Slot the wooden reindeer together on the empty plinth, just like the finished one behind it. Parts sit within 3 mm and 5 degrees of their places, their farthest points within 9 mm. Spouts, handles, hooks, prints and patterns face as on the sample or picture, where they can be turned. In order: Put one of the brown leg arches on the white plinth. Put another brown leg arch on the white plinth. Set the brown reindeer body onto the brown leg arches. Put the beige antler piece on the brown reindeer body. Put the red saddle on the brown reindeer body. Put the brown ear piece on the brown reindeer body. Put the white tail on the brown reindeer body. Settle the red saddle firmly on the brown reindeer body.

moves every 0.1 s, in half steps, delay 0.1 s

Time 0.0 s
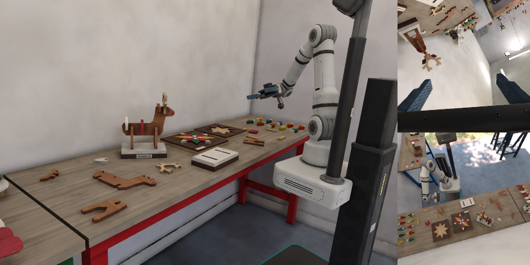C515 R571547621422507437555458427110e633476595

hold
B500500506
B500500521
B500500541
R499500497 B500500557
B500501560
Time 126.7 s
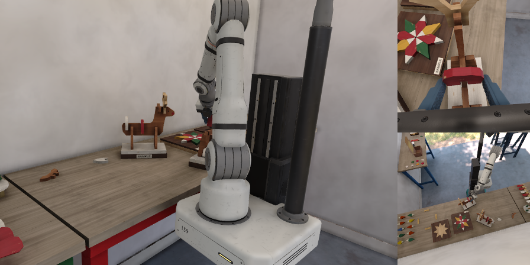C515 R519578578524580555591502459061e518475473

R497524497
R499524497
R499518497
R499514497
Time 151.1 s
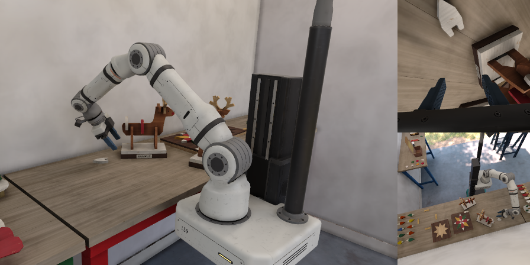C515 R412602557545583533490468594061e454513494

R447524508471474491500
R453520510471474491500
R461520511473476493500
R467518506475478494500
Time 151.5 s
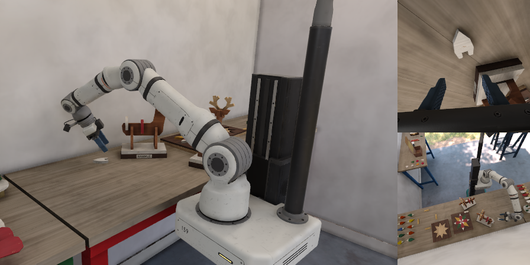C515 R401607559546585525472488595061e447526498

R478512503482484496500
R485508501488490498500
R493502502
hold
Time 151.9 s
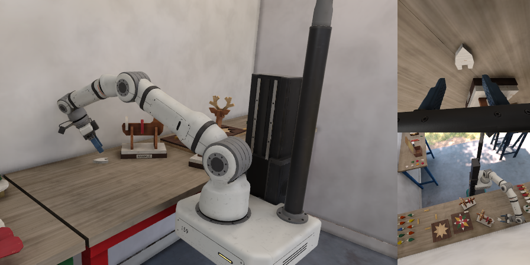C515 R397609560546587519462500593061e445532500

hold
hold
R503510503
R506522506
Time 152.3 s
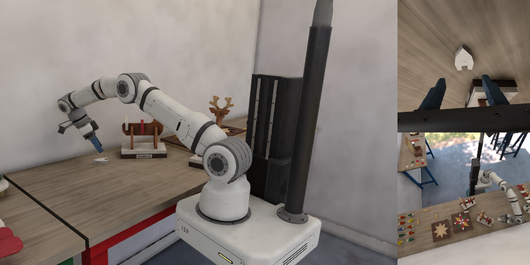C515 R397610560546587519462500593061e445532500

R514538509501500498500
R515548511
R512550508
R506546506
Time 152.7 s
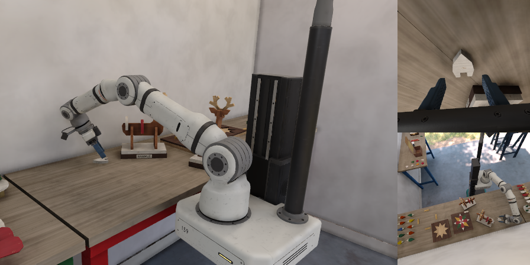C515 R399619562547586519462500593061e445535502

R503530503
R502516501
R500506500
hold
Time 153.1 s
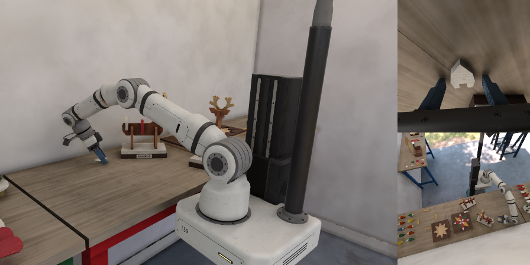C515 R400623562546586519462500593061e444537503

R498500499500500500460
R500500500500500500460
R500500500500500500460
R500500500500500500460
